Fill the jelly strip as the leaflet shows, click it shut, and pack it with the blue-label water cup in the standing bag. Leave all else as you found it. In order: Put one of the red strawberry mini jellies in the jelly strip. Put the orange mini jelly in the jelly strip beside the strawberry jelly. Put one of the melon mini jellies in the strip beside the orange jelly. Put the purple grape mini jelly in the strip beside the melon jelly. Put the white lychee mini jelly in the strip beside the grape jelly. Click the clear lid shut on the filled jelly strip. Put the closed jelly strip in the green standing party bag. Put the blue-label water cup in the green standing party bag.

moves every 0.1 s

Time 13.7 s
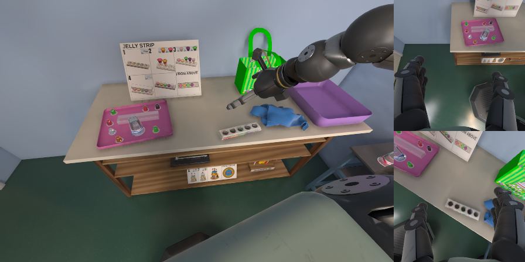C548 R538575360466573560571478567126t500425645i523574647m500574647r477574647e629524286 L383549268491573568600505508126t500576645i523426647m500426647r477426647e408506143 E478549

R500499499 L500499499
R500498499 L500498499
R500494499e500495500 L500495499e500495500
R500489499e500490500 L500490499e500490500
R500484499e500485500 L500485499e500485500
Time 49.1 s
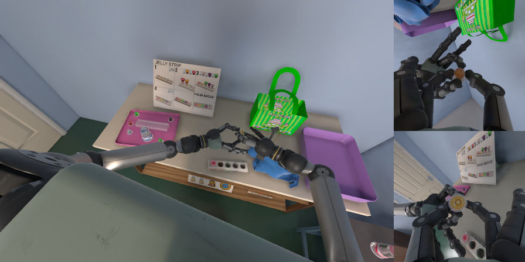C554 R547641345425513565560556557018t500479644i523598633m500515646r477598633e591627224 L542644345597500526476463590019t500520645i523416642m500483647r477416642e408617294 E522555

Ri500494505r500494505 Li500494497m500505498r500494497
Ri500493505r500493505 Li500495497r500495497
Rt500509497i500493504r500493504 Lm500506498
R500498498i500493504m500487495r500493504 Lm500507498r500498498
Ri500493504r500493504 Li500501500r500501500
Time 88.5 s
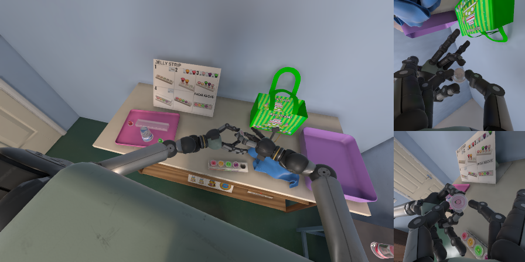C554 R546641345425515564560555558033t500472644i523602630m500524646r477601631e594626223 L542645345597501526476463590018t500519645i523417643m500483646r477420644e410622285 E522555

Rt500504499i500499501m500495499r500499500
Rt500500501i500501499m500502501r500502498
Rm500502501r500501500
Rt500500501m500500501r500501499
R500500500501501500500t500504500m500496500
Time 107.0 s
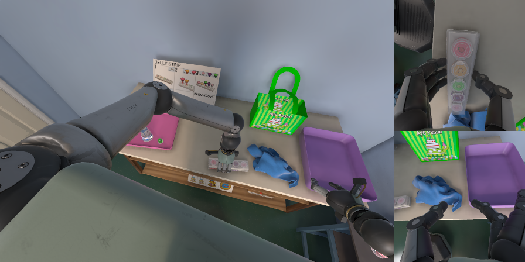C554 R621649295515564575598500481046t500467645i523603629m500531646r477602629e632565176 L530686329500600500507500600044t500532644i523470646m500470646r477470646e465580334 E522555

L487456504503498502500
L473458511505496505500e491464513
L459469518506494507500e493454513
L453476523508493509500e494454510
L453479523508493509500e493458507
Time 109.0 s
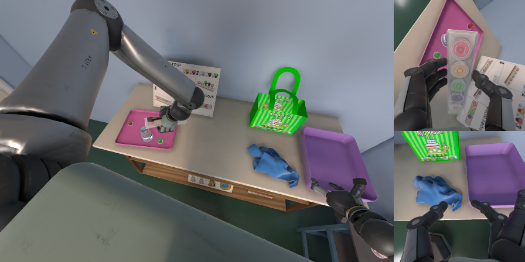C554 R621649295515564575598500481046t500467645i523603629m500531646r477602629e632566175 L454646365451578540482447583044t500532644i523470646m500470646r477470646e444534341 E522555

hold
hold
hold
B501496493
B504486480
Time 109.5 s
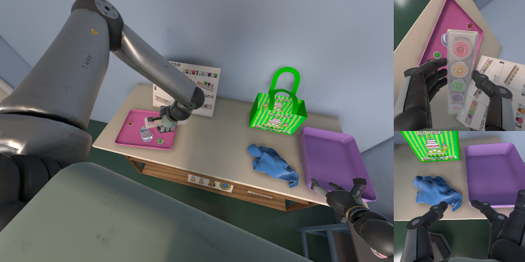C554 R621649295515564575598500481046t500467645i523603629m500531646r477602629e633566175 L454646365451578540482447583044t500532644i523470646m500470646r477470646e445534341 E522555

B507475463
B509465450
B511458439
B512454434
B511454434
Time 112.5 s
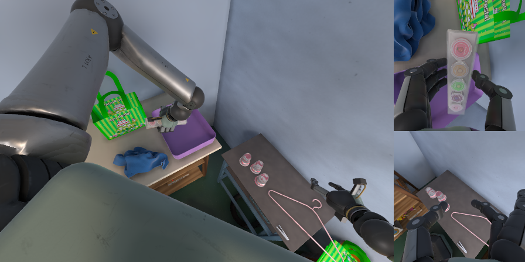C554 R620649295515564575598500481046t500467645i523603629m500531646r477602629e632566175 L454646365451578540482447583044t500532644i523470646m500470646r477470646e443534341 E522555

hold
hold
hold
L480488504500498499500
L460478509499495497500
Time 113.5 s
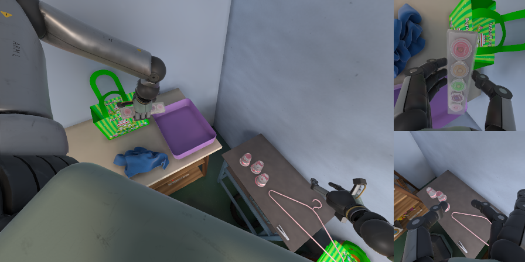C554 R621649295515564575598500481046t500467645i523603629m500531646r477602629e632566175 L424632372453582531469451582044t500532644i523470646m500470646r477470646e409524330 E522555

L451482512499494498500e453505475
L450482512499494498500e457508474
L450483513499494497500
L451484515499494497500
L453486518499495498500e480512485
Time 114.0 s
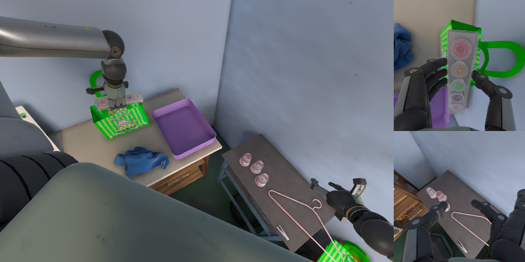C554 R621649295515564575598500481046t500467645i523603629m500531646r477602629e633566175 L397624379454586523457456579044t500532644i523470646m500470646r477470646e387529316 E522555

L460492529500497500500e492515497
L471498535e505513509
L485500524
L496499508501500500500
L501497500
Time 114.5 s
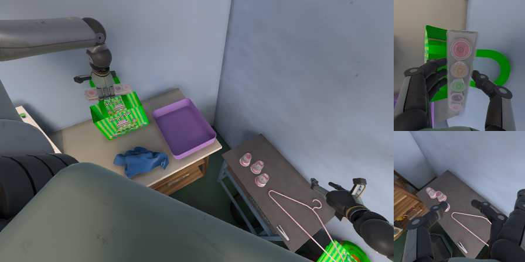C555 R621649295515564575598500481046t500467645i523603629m500531646r477602629e633566175 L383623391454586521454457578044t500532644i523470646m500470646r477470646e385534315 E522555

hold
hold
hold
L497519499493500499500e510509511
L494538499487500498500e521516522
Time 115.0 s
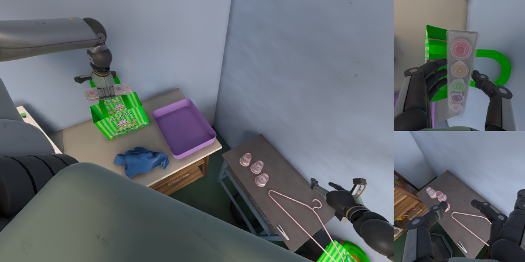C554 R621649295515564575598500481046t500467645i523603629m500531646r477602629e633566176 L383625391455587518454460579044t500532644i523470646m500470646r477470646e387535318 E522555

L497544502486500497500e526522525
L503538507489500496500
L504537505491500495500
L504535504492500494500
L500535501495501493500
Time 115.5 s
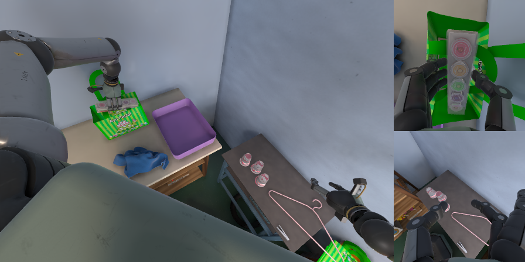C554 R621649295515564575598500481046t500467645i523603629m500531646r477602629e633565175 L383648393462592498452482586044t500532644i523470646m500470646r477470646e402547330 E522555

L497536500498501492500
L494536498499501492500
L494536497500501491500
L495535497501501490500
L496533497502501490500
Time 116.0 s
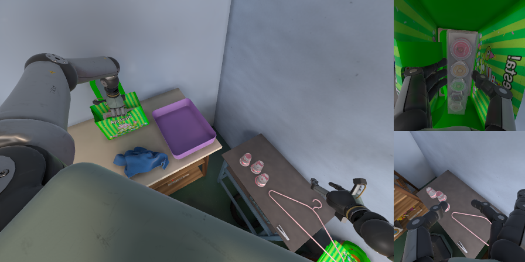C554 R621649295515564575598500481046t500467645i523603629m500531646r477602629e633565175 L381669393477597496451492587044t500532644i523470646m500470646r477470646e405560331 E522555

L497531498504501490500
L497529498504501489500
L497526498505501489500
L499522498505500491500
L499511498503500495500
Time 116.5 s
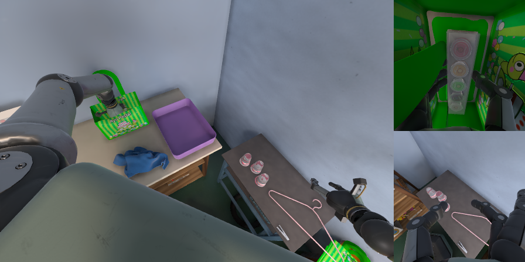C554 R621649295515564575598500481046t500467645i523603629m500531646r477602629e633565175 L380685392496600504451495587044t500532644i523470646m500470646r477470646e404572328 E522555

L500502499
hold
L500498499501500500500
hold
hold
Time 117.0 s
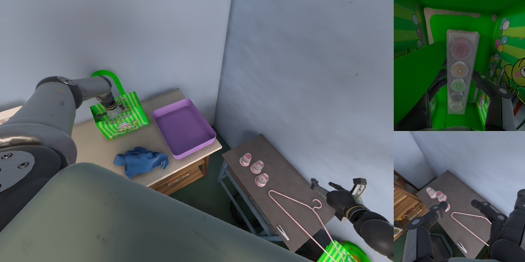C554 R621649295515564575598500481046t500467645i523603629m500531646r477602629e633565175 L379685392497600505451494587044t500532644i523470646m500470646r477470646e403572327 E522555

hold
hold
L501498499
L502498498
L501498498
hold
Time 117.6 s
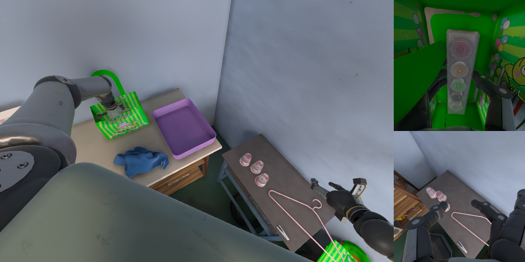C554 R621649295515564575598500481046t500467645i523603629m500531646r477602629e633565175 L380685392497600505451494587044t500532644i523470646m500470646r477470646e402572327 E522555

hold
hold
L500500499
L500502499
L501504499
L500504498
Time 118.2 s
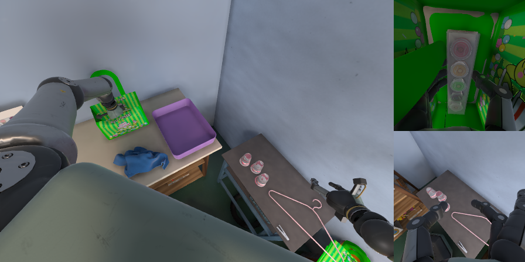C554 R621649295515564575598500481046t500467645i523603629m500531646r477602629e633565175 L380687393497600505451494587044t500532644i523470646m500470646r477470646e403573327 E522555

L500504498
L500499499
hold
hold
L500499498
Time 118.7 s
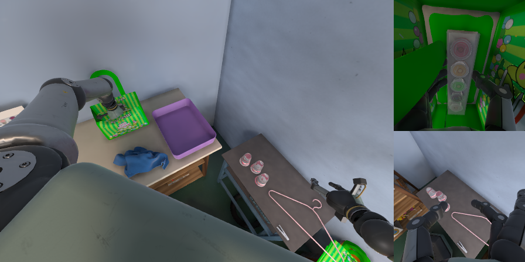C554 R621649295515564575598500481046t500467645i523603629m500531646r477602629e633565175 L380687393497600505451494587044t500532644i523470646m500470646r477470646e404573327 E522555

hold
hold
hold
L500499499500500500500t500480494i500510498m500510498r500510498
L500498499t500493499i500501500m500501500r500501500
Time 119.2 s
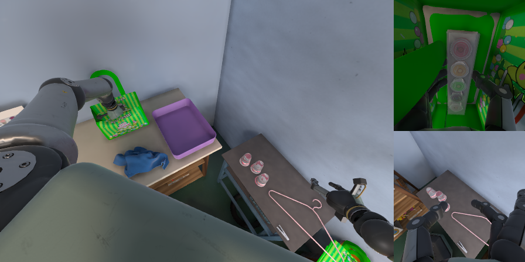C554 R621649295515564575598500481046t500467645i523603629m500531646r477602629e633565175 L380687392497600505451494587044t500532644i523470646m500470646r477470646e404573327 E522555

Lt500507500i500491500m500491500r500491500
L500497499t500512500i500489500m500489500r500489500
L500496499t500513500i500489500m500489500r500489500
L500492499t500509500i500494500m500494500r500494500
L500471499502500501500t500504500i500498500m500498500
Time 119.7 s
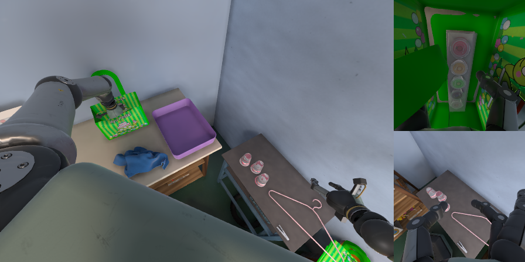C554 R621649295515564575598500481046t500467645i523603629m500531646r477602629e633565175 L380684392497600505451494587068t500544645i523458646m500458647r477458646e402572327 E522555

L500448499504500502500
L499437497505500502500
L498437496506500503500
L498437496508500504500
L498438494510500505500
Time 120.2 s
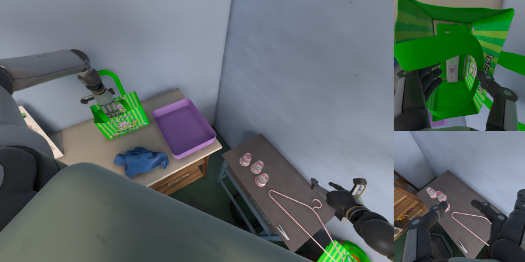C554 R621649295515564575598500481046t500467645i523603629m500531646r477602629e633565176 L379651392490598518452479585068t500544645i523458646m500458647r477458646e381551313 E522555

L500441490512500507500
L504443487513501508500
L511454487510507509500
L517468491506515511500
L520482501500522511500
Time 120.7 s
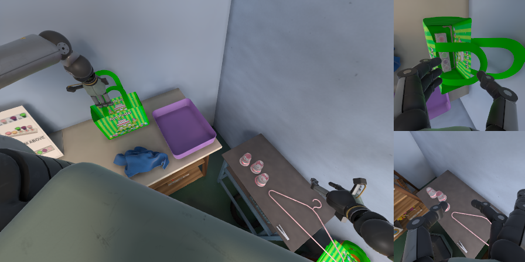C554 R621649295515564576598500481046t500467645i523603629m500531646r477602629e633565176 L384626387479590538471458586068t500544645i523458646m500458647r477458646e369549296 E522555

L521491509495526510500
L521496512492528510500
L520498511492528511500e516491522
L520499510492528510500
L520498510492528510500
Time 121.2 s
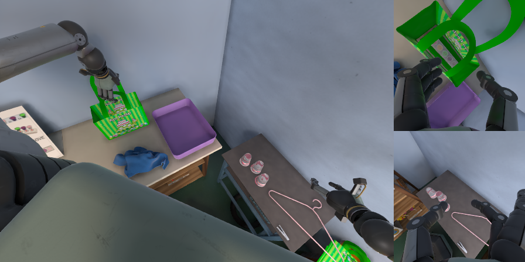C554 R621649295515564575598500481046t500467645i523603629m500531646r477602629e633565176 L395625394481592534528472592068t500544645i523458646m500458647r477458646e374545305 E522555

L520500510493529510500
L520501511493529509500
L520502511493529509500
L520502511493529509500
L520502511493529509500e520493519
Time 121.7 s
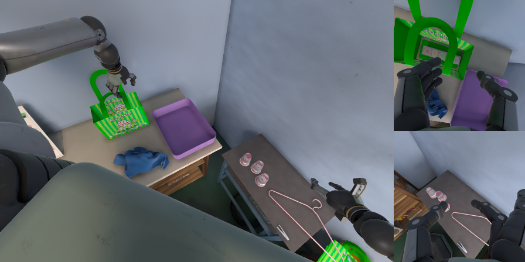C554 R621649295515564575598500481046t500467645i523603629m500531646r477602629e633565176 L406626401483594531576493565068t500544645i523458646m500458647r477458646e383542315 E522555

L518502510494526508500e519493517
L512501506497517504500e513496512
L504500500499506501500
hold
hold
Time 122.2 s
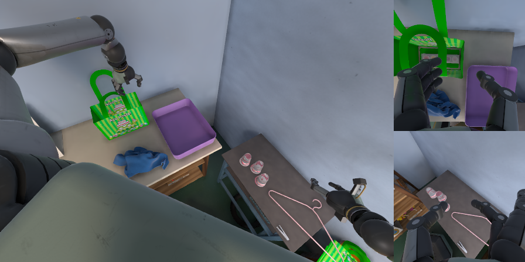C554 R621649295515564575598500481046t500467645i523603629m500531646r477602629e633565176 L410627403484594530588500548068t500544645i523458646m500458647r477458646e388541320 E522555

hold
hold
L500500500
hold
hold
hold
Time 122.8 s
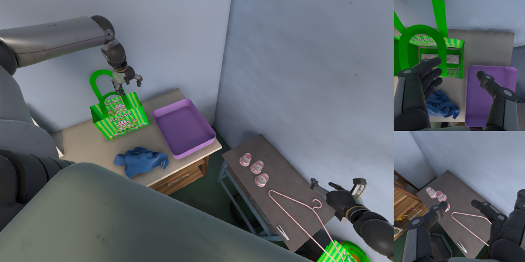C554 R621649295515564575598500481046t500467645i523603629m500531646r477602629e633565176 L410627403484594530588500548068t500544645i523458646m500458647r477458646e388541320 E522555

B500500502
B500501509
B499503518
B498504528
B497505537
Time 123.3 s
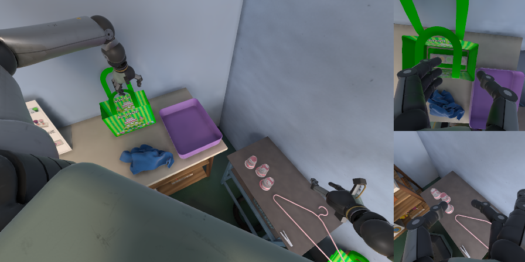C554 R621649295515564575598500481046t500467645i523603629m500531646r477602629e632565173 L410627403484594530588500548068t500544645i523458646m500458647r477458646e389541321 E522555

B497506546
B497507553
B497508560
B496509567
L499500499 B495509571
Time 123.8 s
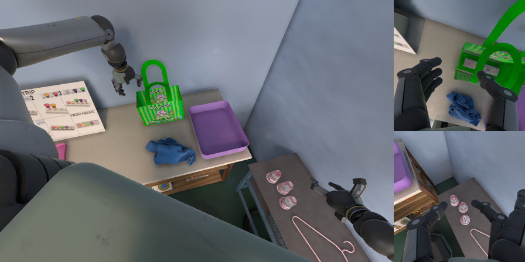C554 R621649295515564575598500481046t500467645i523603629m500531646r477602629e632565171 L410627403484594530588500548068t500544645i523458646m500458647r477458646e391541322 E522555

B495510576
B495510578
B495510579
B495511579
B495511579
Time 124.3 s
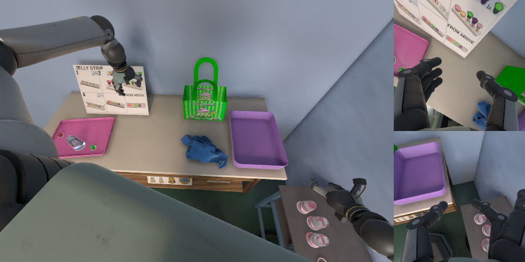C554 R621649295515564575598500481046t500467645i523603629m500531646r477602629e632565171 L410627403484594530588500548068t500544645i523458646m500458647r477458646e391541323 E522555

B495510577
B495509574
B495509569
B496508563
B497508557
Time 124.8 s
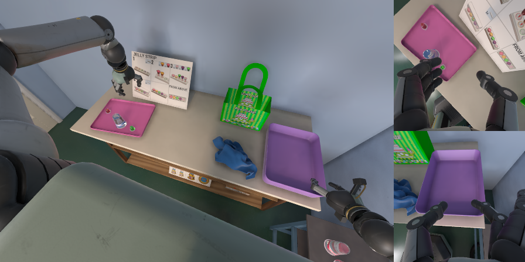C554 R621649295515564575598500481046t500467645i523603629m500531646r477602629e633565173 L410627403484594530588499548068t500544645i523458646m500458647r477458646e391541322 E522555

B497507550
B497506542
B498504532
B499503523
B499501514
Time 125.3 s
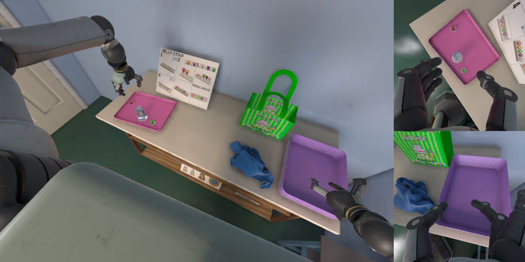C554 R621649295515564575598500481046t500467645i523603629m500531646r477602629e633565175 L410627403484594530588499548068t500544645i523458646m500458647r477458646e389541320 E522555

hold
hold
hold
hold
hold
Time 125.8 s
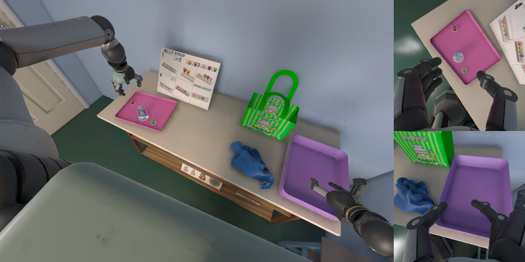C554 R621649295515564575598500481046t500467645i523603629m500531646r477602629e633565176 L410627403484594530588500548068t500544645i523458646m500458647r477458646e388541320 E522555

L498518501t500497500i500503500m500502500r500503500
L497536504i500501500m500501500r500502500
L497543505t500492500i500504500m500504500r500504500
L497543505t500498500i500502500m500502500r500502500
L497542504t500495500i500503500m500503500r500503500
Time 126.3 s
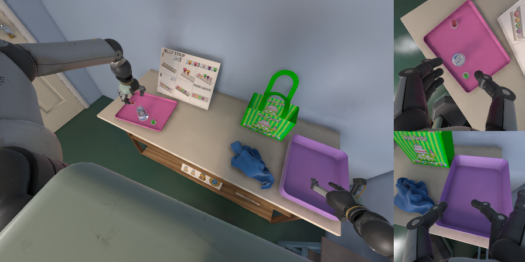C554 R621649295515564575598500481046t500467645i523603629m500531646r477602629e633565176 L409647406483594530588500548061t500539645i523461646m500461647r477461646e392547323 E522555

L497542504t500501500i500501500m500501500r500500501
L497542504
L496541505500499500500t500502500r500499500
L497535504
L498529502
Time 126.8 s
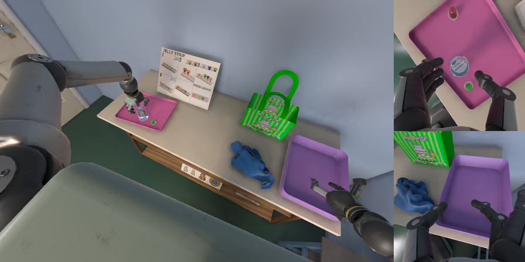C554 R621649295515564575598500481046t500467645i523603629m500531646r477602629e633565175 L407669409483594529587501549061t500540645i523461647m500461647r477461647e400558328 E522555

L498521501
L499516501
L500509500
hold
hold
L499499499
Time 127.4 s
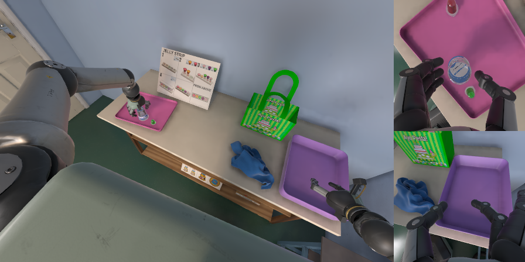C554 R621649295515564575598500481046t500467645i523603629m500531646r477602629e633565176 L406675410483594530587500549061t500540645i523461647m500461647r477461647e403563330 E522555

Lt500498500i500502500m500502500r500502500
L499500500501500500500t500495500i500505500m500505500r500505500
L499500500t500491500i500509500m500509500r500509500
L499500500t500489500i500511500m500511500r500511500
L499500500500500499500t500488500i500511500m500512500r500512500
L500500499t500498500i500501500m500501500r500501500
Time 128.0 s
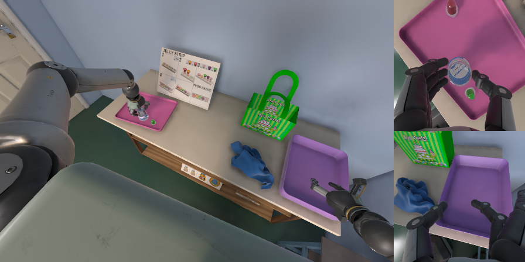C554 R621649295515564575598500481046t500467645i523603629m500531646r477602629e633565176 L406676410484594530587500549043t500531645i523472647m500470647r477472647e403563330 E522555

Lt500494498i500501499m500503499r500501499
Lt500488497i500502499m500506498r500502499
Lt500486496i500504499m500508498r500504499
L499499499t500485496i500506499m500511498r500506499
L499497499i500506499m500513498r500506499
